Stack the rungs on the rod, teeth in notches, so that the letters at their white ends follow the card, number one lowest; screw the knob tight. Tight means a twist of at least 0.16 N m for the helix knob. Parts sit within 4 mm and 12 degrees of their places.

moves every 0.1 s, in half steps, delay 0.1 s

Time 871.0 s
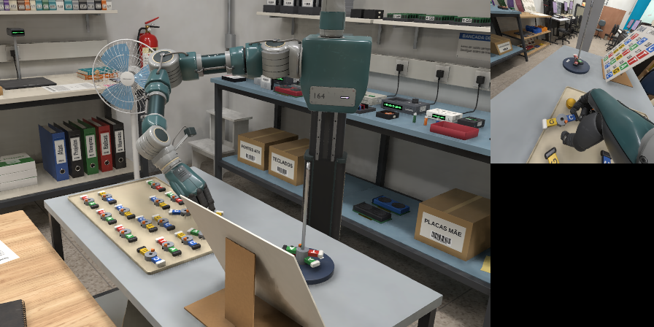C519 R480635553533591526563500422024t515520625i515574625m506544574r490540566l478539559e443553630

hold
hold
R510500502496484507500
R520498503489468514500
R525496503481456518500
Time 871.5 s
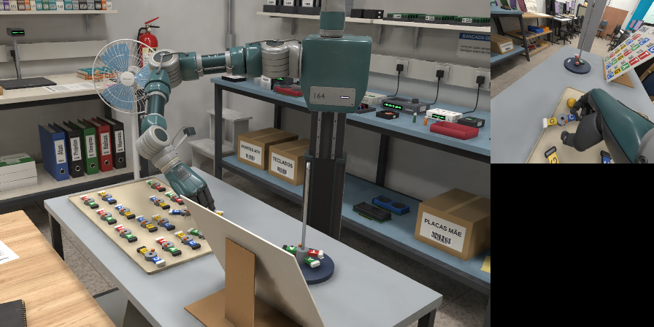C519 R480635554529592527567500426024t515520625i515574625m506544574r490540566l478539559e443554629

R523496506477450520500
R520498506474444517500
R520498506474444514500
R520500506477454511500e500494492
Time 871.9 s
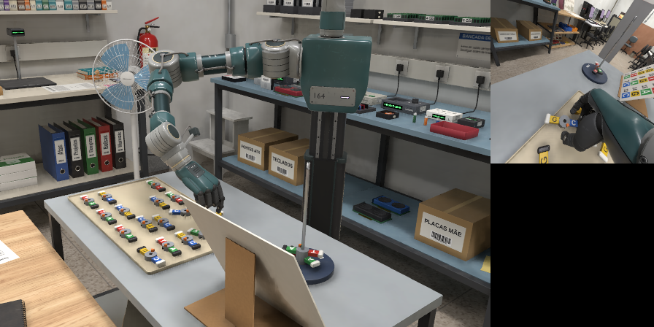C519 R484635554510598518589500454024t515520625i515574625m506544574r490540566l478539559e444554626

R520498506483466508500
R513498504490482504500
hold
hold
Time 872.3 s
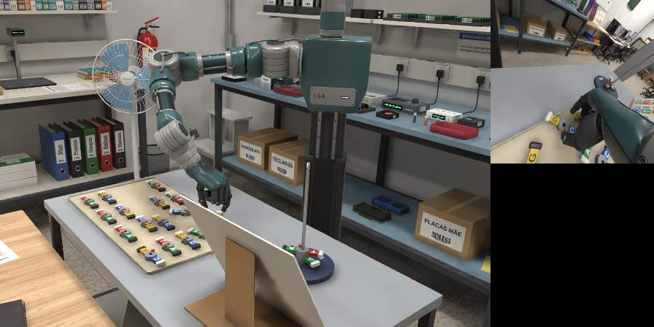C519 R486635554502600508596500473024t515520625i515574625m506544574r490540566l478539559e444553626

R504518501500498500500t500501500
R508536503500494500500i500499500
R508540503
R504530501t500503500i500498500
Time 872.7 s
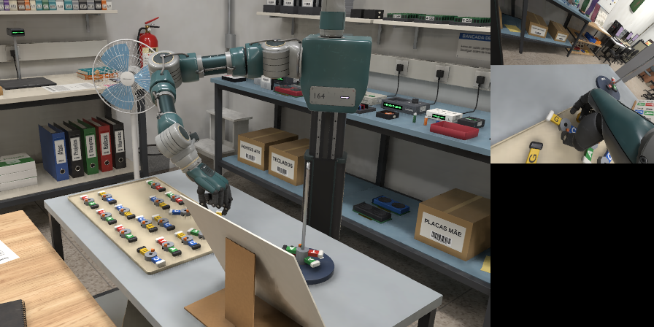C519 R487639555502600508597500476023t515521625i515573625m506544574r490540566l478539559e444555623

R501516501t500505500i500493500
Rt500505500i500495500
Rt500505500i500495500
Rt500505500i500495500
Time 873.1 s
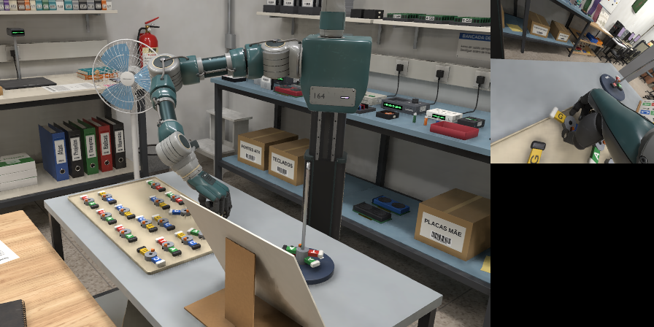C519 R487642555502600508597500476015t515526625i516568626m506543574r490540566l478539559e444556623

Rt500501500i500499500
Rt500506498i500494498m500500499
Rt501511497i501490497m501500497r500500497l501500497
R503496503t501513496i501488496
R503486503t501512497m500500497r500500497
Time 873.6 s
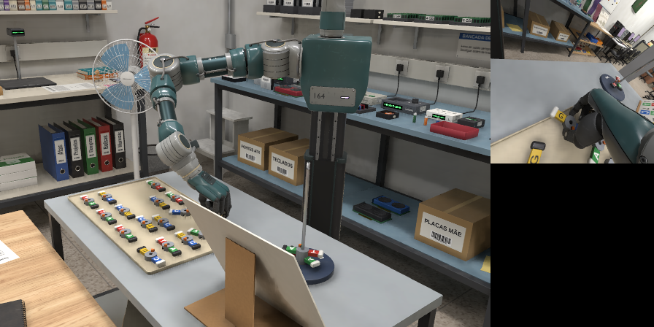C519 R487642555502600508597500476013t515527624i515566625m506544572r490540564l479539558e444556623

R500476500500502500500t501513497i502488497m500500497r500500497l501501498
R490474498499520501500m500500497l501501498
R480480497496542501500m500500497r500500497l500500498
R475488497494560503500t501512497m500500497r500500497l500500498
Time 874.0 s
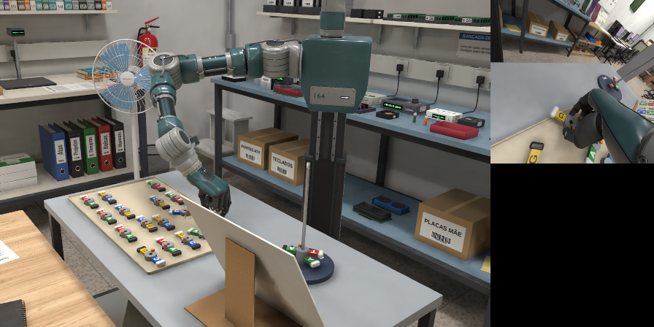C519 R485639554502600508595500468012t515528624i516567625m507544568r491540561l479540555e443554628

R476494498493566504500
R477498497493568504500i501487497m500500497r499501498l500501498
R477502497494568506500
R476508496494564506500
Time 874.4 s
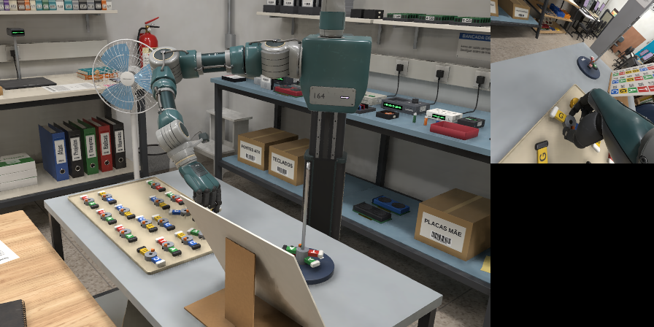C519 R480638553502600502571500430012t515528624i515567625m507544564r490540558l479540552e443551638

R479512496496556504500m500501499r500501499l500501499
R489516497497534503500
R497516500499514501500
R503512500r500502499
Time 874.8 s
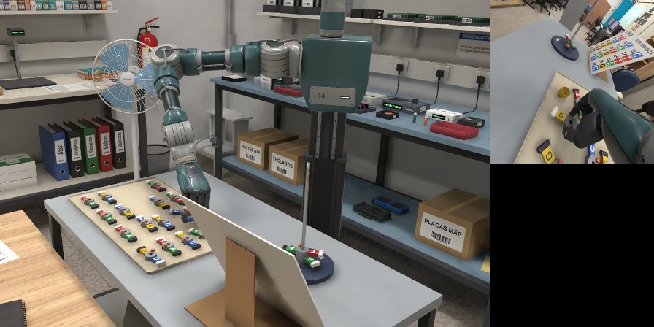C519 R476641552500600500546500411013t515528624i515566625m507545563r490541557l478542551e443551640

hold
hold
hold
hold
R501502501
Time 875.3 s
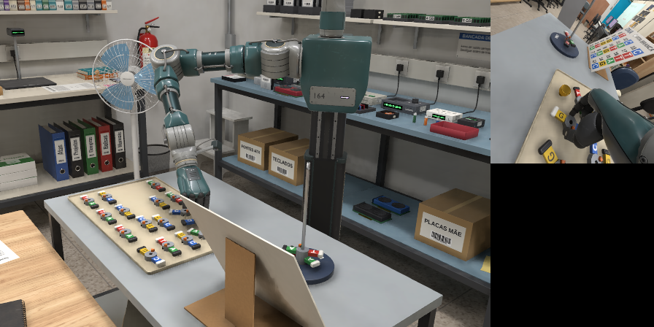C519 R476642552500600500545500411013t515528624i515566625m507545563r490543556l478542551e443551640

R503504500
R504506501
R504504501
hold
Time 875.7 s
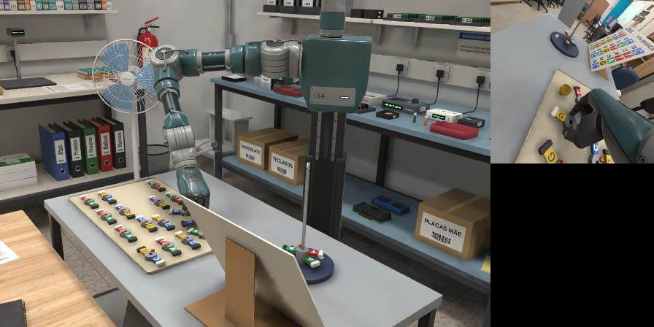C519 R476643552500600500545500411013t515528624i515566625m507545563r490543556l478542551e443552640

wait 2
R504500501t500506499i501493499
Rt499500500i500499500
Rt500499500i500501500
Rt500499500i500502500
Rt500498500i500502500
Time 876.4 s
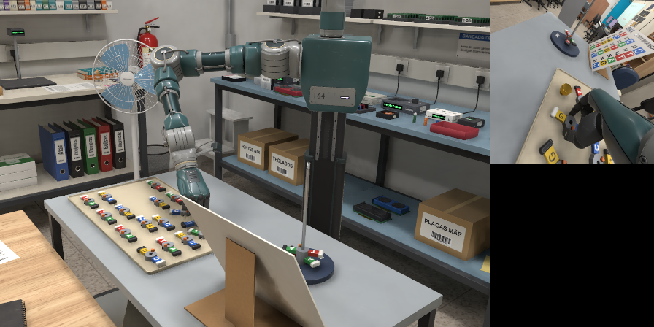C519 R476643552500600500545500411015t515526624i515568626m507545563r490543556l478542551e443552640

Rt500498500i500503500
Rt500494500i500505500m500499504r500499504l500499501
Rm500499507l500498505
Rm500499507r500497504l500499504
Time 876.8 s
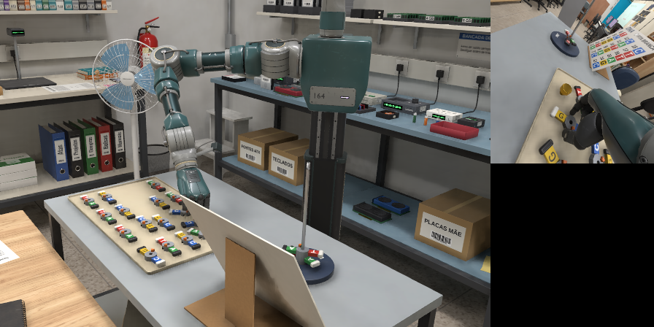C519 R476643552500600500545500411021t515522624i515573626m507544565r490542558l478541552e443552640

Rm500500506r500499505l500499502
Rm500500504r500499505l500500502
Rr500500504
R504492501m500500502l501500502
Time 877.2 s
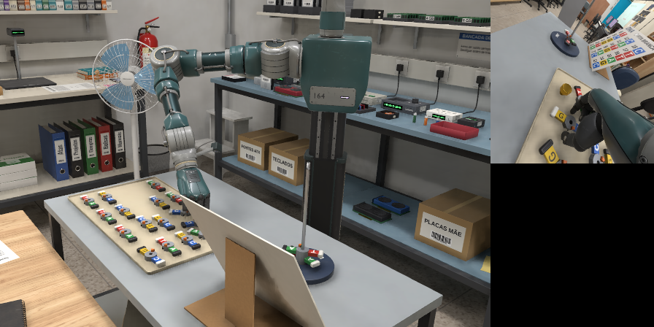C519 R476643552500600500545500411024t515520624i515574626m507543573r490540564l478540556e443552640

R504478501r500500501l501500502
R501474501503494497500
R500478500509482489500
R500486500511472483500l500499501
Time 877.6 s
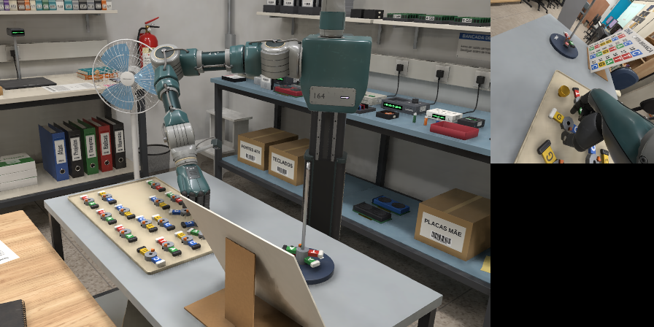C519 R476640552501600501547501412024t515520624i515574626m507543574r490540566l479540558e443551640

R501486496513464479500
R501488496519456476500
R503488494524448473500
R503490494527444473500
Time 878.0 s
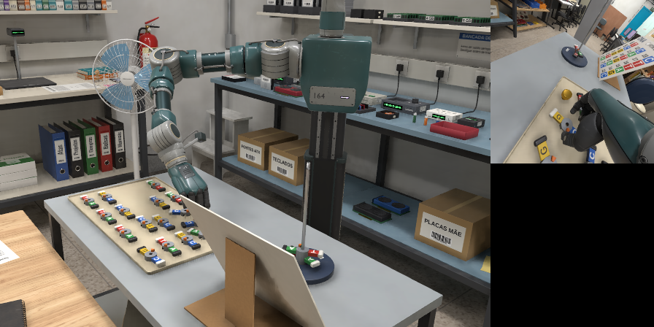C519 R476637552514598514569501428024t515520624i515574626m507543574r490540566l479539559e443554631

R503488494529450478500
R503488497521464485500
R503490500514478492500
hold
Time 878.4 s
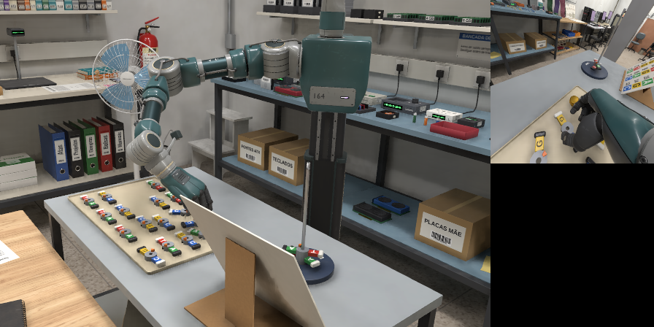C519 R476635551520591535588499452024t515520624i515574626m507543574r490540566l479539559e446558617

R503498503503496500500
hold
hold
R499508501501502501500t500502500i500498500
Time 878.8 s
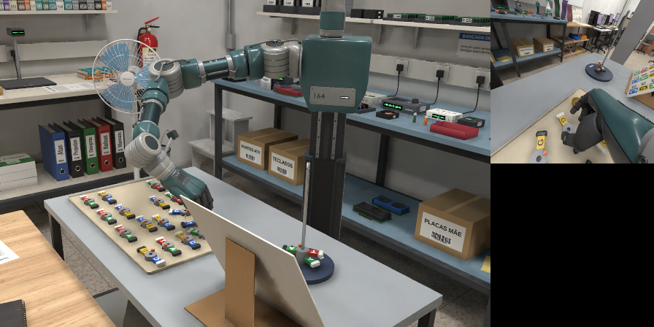C519 R476635552520591537589499454024t515520624i515574626m507543574r490540566l479539559e446558616

R494520500501504501500
R496534501500506500500e504510490
R499540501500506500500e506512489
R501532501499504501500
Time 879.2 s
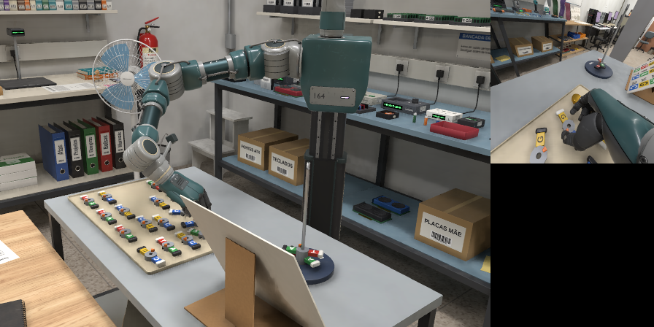C519 R475640551521590537588500452021t515522624i515573626m507543574r490540566l479539559e447560614

R501518501t500503500i500495500
R501506501t500505500i500493500
Rt500505500i500493500
Rt500505500i500495500
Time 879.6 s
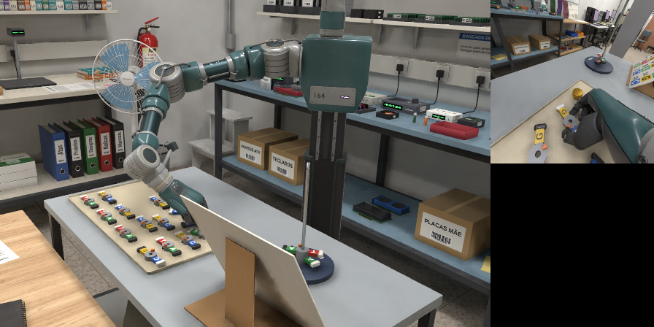C519 R474643551521591537587500451015t515525625i515567626m507543574r490540566l479539559e447561614

Rt500502500i500496499
Rt500506498i501491497m500500499r500500499l500500499
Rt501511497i502487496m500500497r500500497l501500497
Rt501514496i502487496
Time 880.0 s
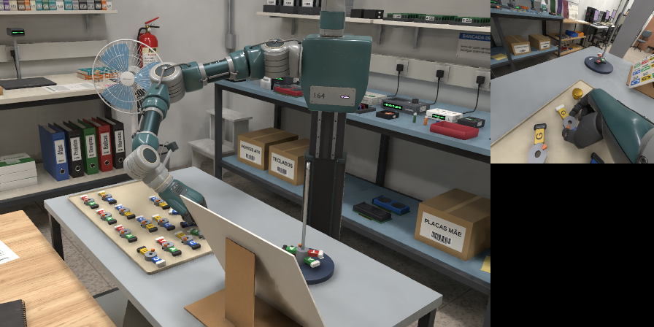C519 R474643551521591537587500451014t515525625i515565625m507543574r490540565l478539559e447561614

R504496501m500500497r500500497l501501497
R504484501m500500497r500500497
R504464499m500500497r500500497l500501498
R511428492
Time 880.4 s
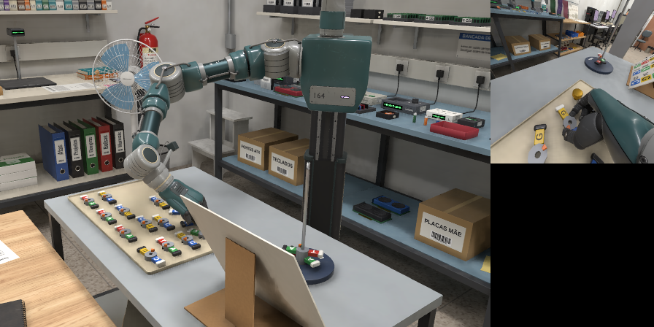C519 R475642551521591537587500451013t515526624i515565625m507543570r490540561l479540555e447560615

R526400483i502487496m500500497r500500497l500500498
R548390464500502500500e497468491
R568396447m500500497r500501498l500501498e505472468
R583402433501504499500e510474451
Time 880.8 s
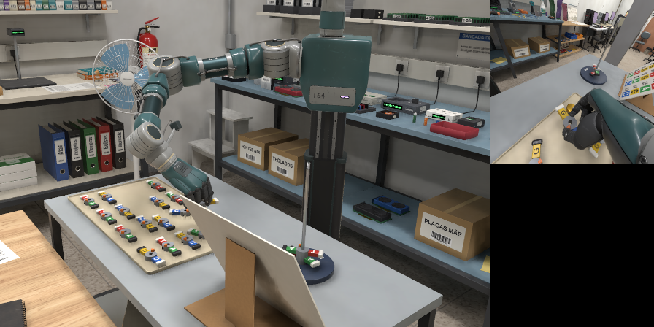C519 R481623546521591536587500450013t515526624i515564625m507544566r491540558l479540553e446554614

R586404430m500500497r499501499l500501499e515476446
R584406432500504500500e519476439
R586404433499504499500e523472435
R586406433499506499500m499502499r500501499l500501499e528472434
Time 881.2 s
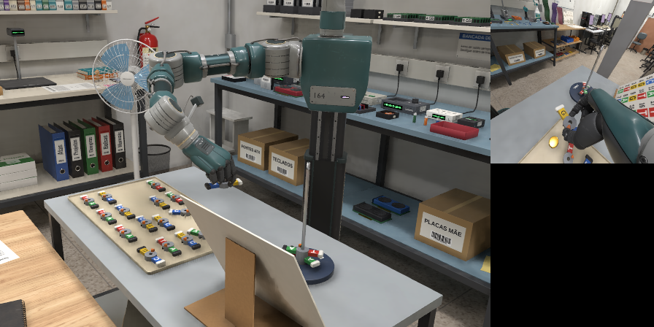C519 R497604532521591536586501448013t515526624i515564625m507544563r490541557l478541552e449548602

R584406432e532468430
R584406432500504500500e542462425
R584410432500504500500r500502499
R591418427500504500500
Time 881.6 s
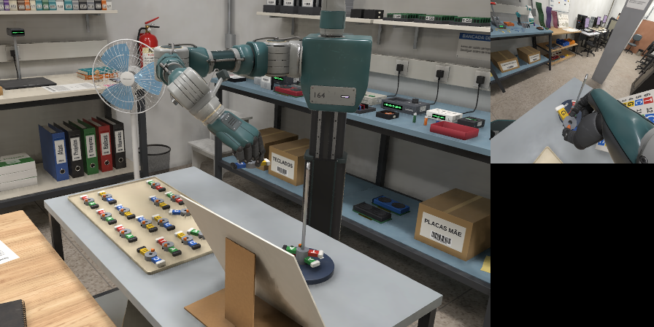C519 R513586518523591536584500446014t515526624i515564625m506545562r490542556l478542551e457541587

R596432423499504499500
R597456422e579478415
R591476427e580484424
R570492446
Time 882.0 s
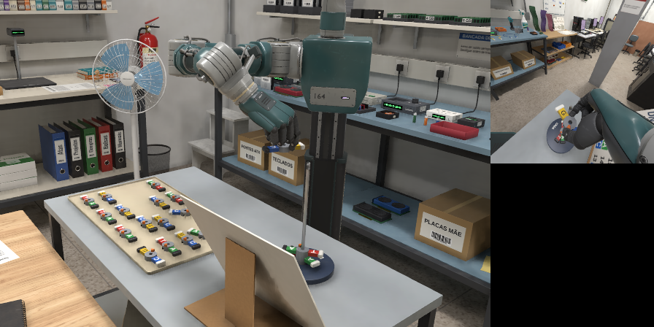C519 R531574502524590535583500444014t515526624i515564625m506545562r490543556l478542551e472536571

R544498468
R520500486
R510500496
hold
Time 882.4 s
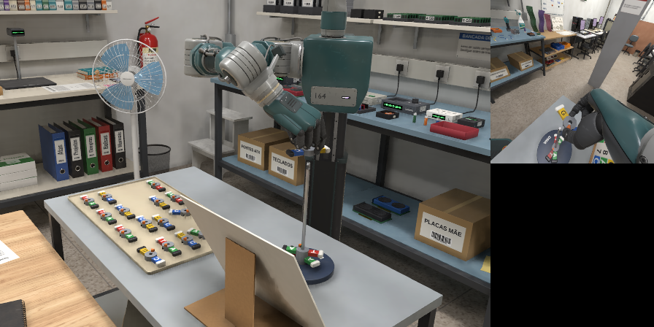C519 R539574495524591535583500444014t515526624i515564625m506545562r490543556l478542551e478536566

hold
hold
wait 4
R504502507
R504506513
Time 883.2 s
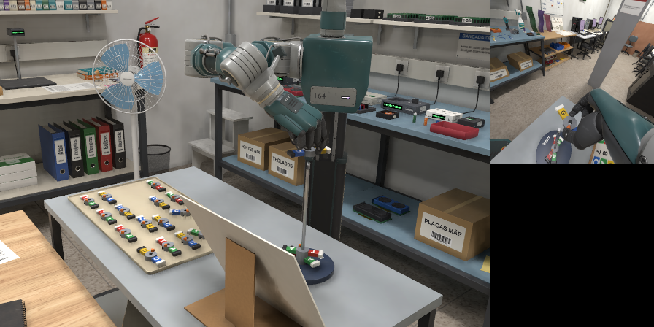C519 R540574495524591535583500444014t515526624i515564625m506545562r490543556l478542551e478536566

R504512521
R505514526
R505516523
R504516516
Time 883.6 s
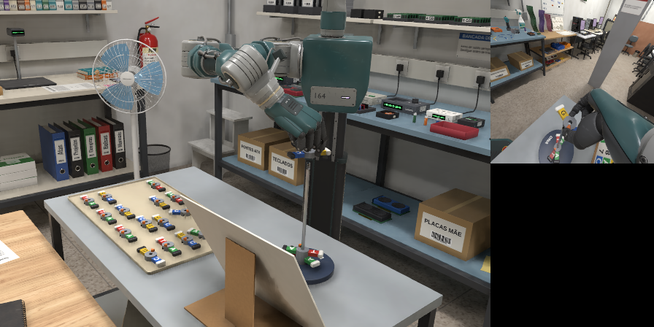C519 R540576499524591535583500444014t515526624i515564625m506545562r490543556l478542551e474538569

R504514507
R503510503
R501506501
R501506501
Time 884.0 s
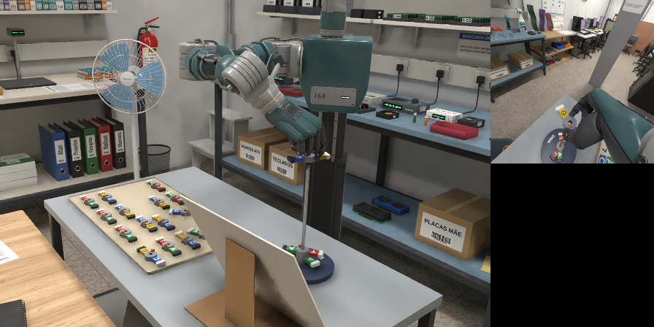C519 R540579500524591535583500444014t515526624i515564625m506545562r490543556l478542551e474539569

R503506503
R504506501
hold
hold
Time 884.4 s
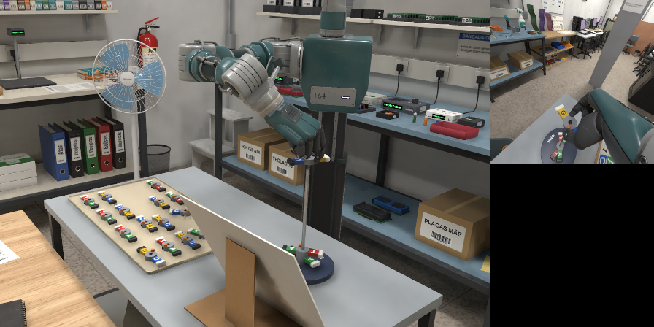C519 R540580500524591535583500444014t515526624i515564625m506545562r490543556l478542551e474540569

hold
R503522503
R503542503e500514500
R500538503e500512500
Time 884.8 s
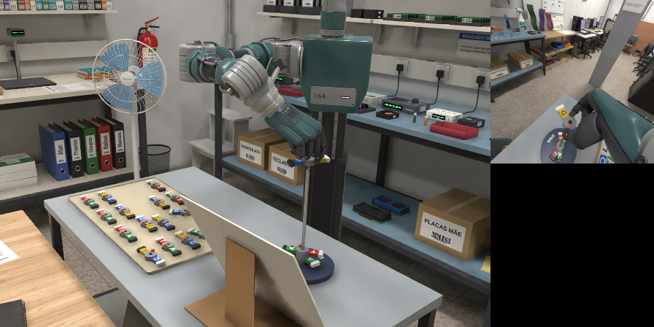C519 R540583500524591535583500444014t515526624i515564625m506545562r490543556l478542551e473541569

R501512501e501502499
Re501502499
hold
hold
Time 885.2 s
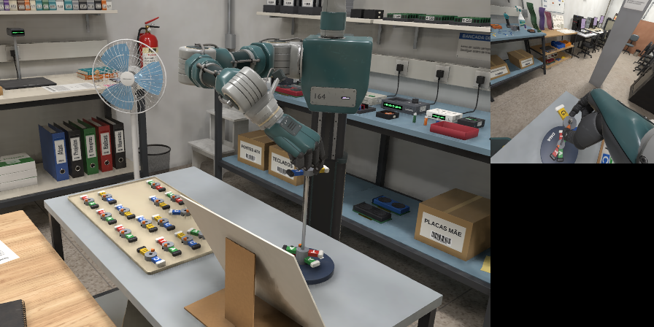C519 R540586500524591535583500444014t515526624i515564625m506545562r490543556l478542551e473541569

R503516500
R503538500
R501574501
R501598501
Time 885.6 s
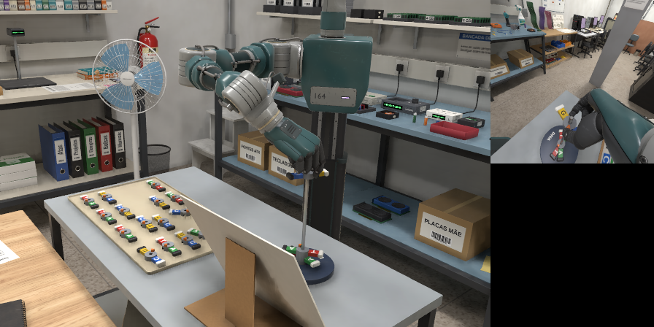C519 R540591500524591535583500444014t515526624i515564625m506545562r490543556l478542551e474546569

R501616501e510558496
R503618500e517556492
R503616500
R501612501
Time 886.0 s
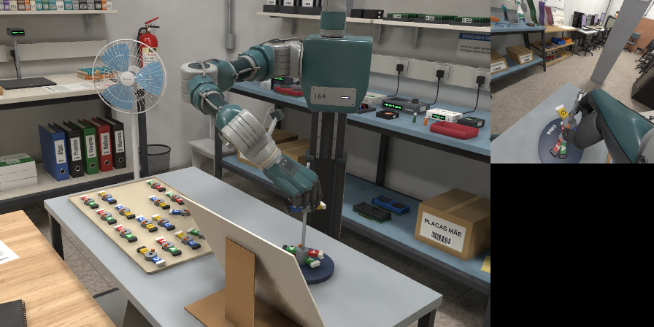C519 R540614500524590535583500444014t516526624i515564625m506545562r490543556l478542551e476557568

R501586501
R501560501500500503500
R501532501
R501520501
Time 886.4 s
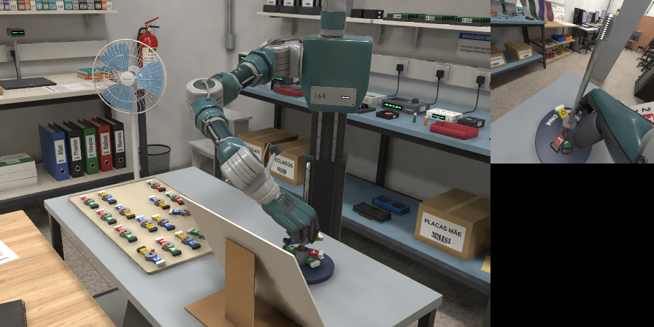C519 R540630500524591535583500444014t516526624i515564625m506545562r490543556l478542551e479565568

R501510501
R501508501t500510498i501491498
Rt500503499i500497499
Rt500499500i500501500
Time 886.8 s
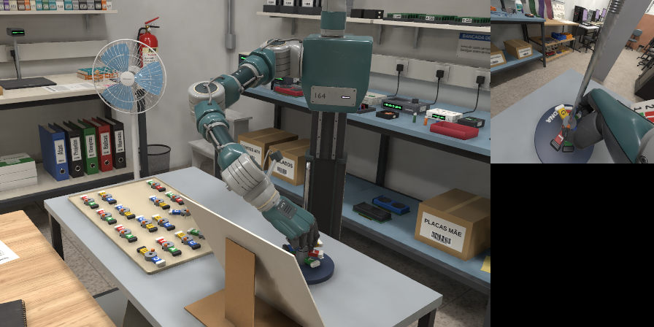C519 R540632500523591535583500444014t516526624i515565625m506545562r490543556l478542551e480566568

Rt500499500i500501500
Rt500498500i500501500
Rt500498500i500502500
Rt500494500i500507500m500500502r500499501l500499501
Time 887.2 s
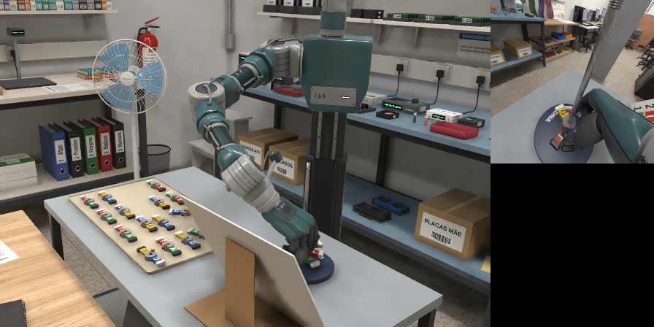C519 R540632500523591535583500444017t516524624i515567625m506545562r490543556l478542551e480566568

Rt499496500m500498506r500499502l501497503
Rm500498507r500498506l500499504
Rm500499507r500499504l501498504
Rm500500505r500499507l501499505
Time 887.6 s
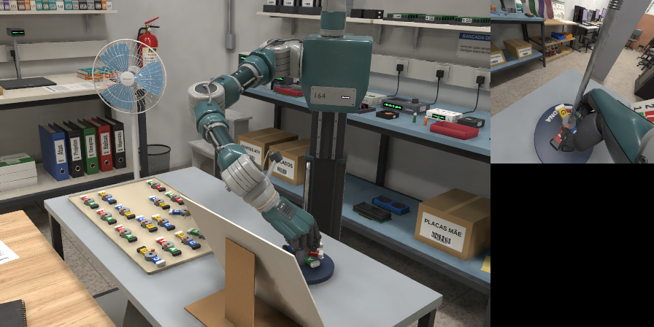C519 R540632500523591535583500444024t515520624i515574625m506543569r490541560l478540554e480566568

Rm500500502r500499505
Rm500500502r500499503l500500503
Rm500500502r500500502
hold
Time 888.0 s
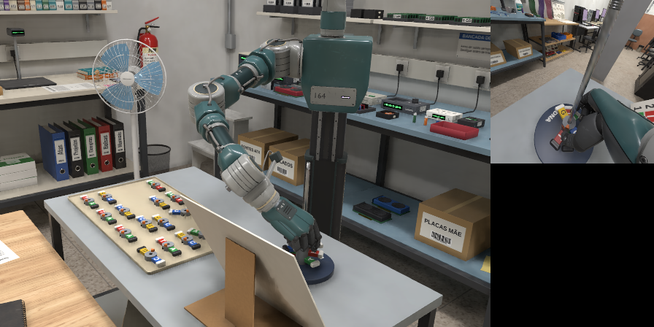C519 R540632500523591535583500444024t515519624i515574626m506543574r490540566l479539559e480566568

hold
R499486496
R493470487e507484490
R475454466e520478478
R457452453e531480472
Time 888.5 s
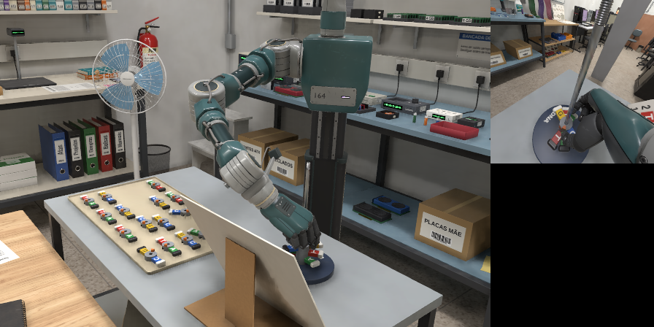C519 R538628497523591535583500444024t515519624i515574626m506543574r490541566l479539559e481563566

R438462468e514486486
R425476501500504500500e477492514
R405492543500514500500e423492556
R392500572500526500500e390490591
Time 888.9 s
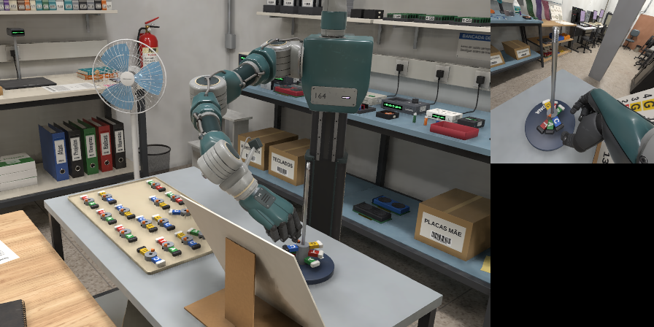C519 R523622495525591534581500441024t515519624i515574626m506543574r490541566l479539559e476561569

R384502591500542500500e374486626
R386502595500556500500e383480646
R387504594500564500500e401480656
R387504594500568500500e422472655
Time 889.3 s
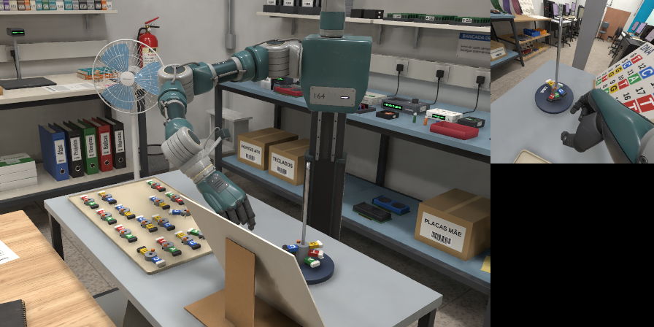C519 R500623513535591523555500417024t515519624i515574626m506543574r490541566l479539559e452557597

R387504594500568500500
R386504595500568500500
R387504594500568500500
R389506595500568500500
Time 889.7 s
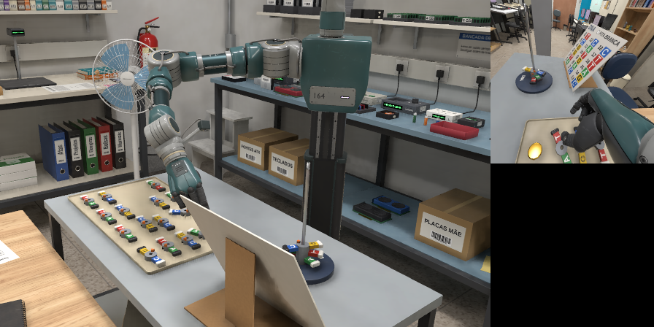C519 R477624531542591504511500401024t515519624i515574626m506543574r490541566l479539559e443551628

R390504594500560500500
R394506589500550500500
R413522574501534499500
R437540553501520499500
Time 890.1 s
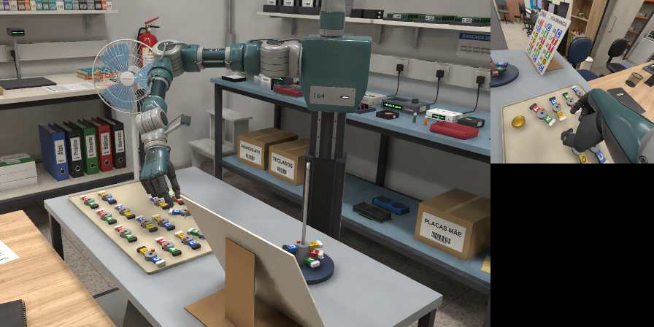C519 R456626547541591489475500403024t515519624i515574626m506543574r490541566l479539559e444547650

R466548528
R487542513
R500526503
hold
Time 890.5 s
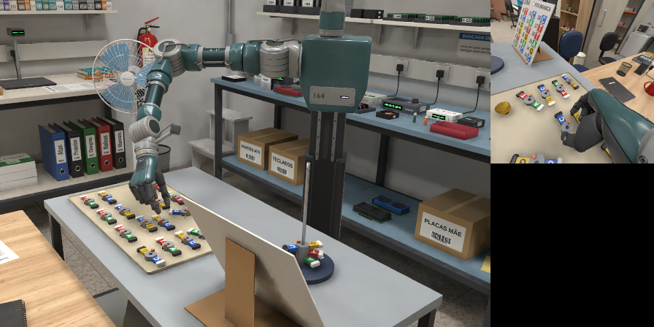C519 R451635551541590488472500404024t515519624i515574626m506543574r490541566l479539559e444548650

hold
hold
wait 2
R506496500
hold
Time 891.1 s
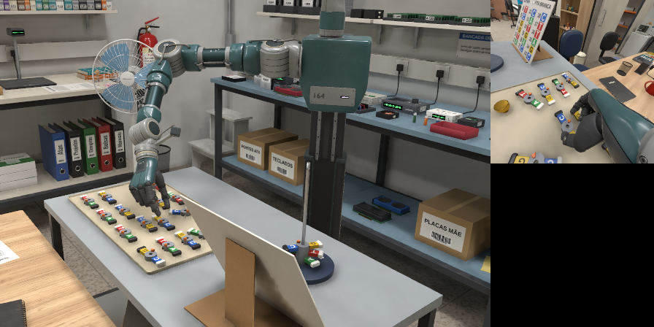C519 R451635551541590488472500404024t515519624i515574626m506543574r490541566l479539559e444548649

R506496500
hold
hold
R504508499t500502500i500498500
R504520499t501506499i501493499m500500499r500500499l500500499
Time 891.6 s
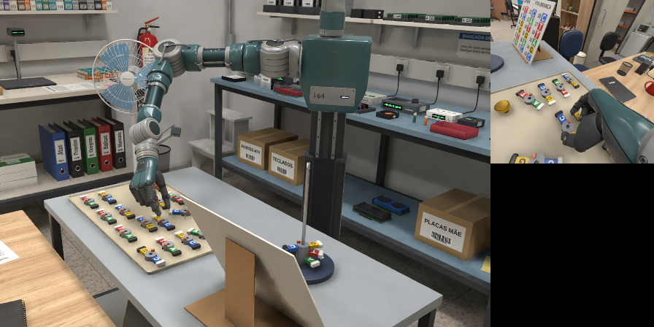C519 R451635551541590488472500404024t515520624i515574626m506543574r490541566l479539559e444548649

R504534499500498500500t500501500i500498500m500500501r500499500l501500500
R504538499t500505499i500495499m500500499r500500499
R503530500t499499500i499502500m500500501r499500500l500500501
R504516501t500500501i500498500
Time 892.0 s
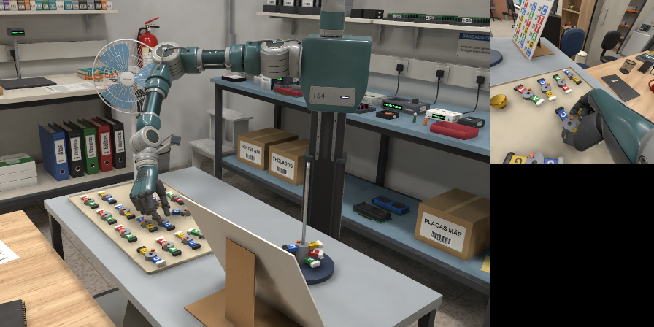C519 R451643550541590489473501404017t515524623i515569625m506543573r490540566l479539559e444550645

Rt500502501i500497501
hold
Rt500505500i500495500r501500500
Rt500503500i500498500
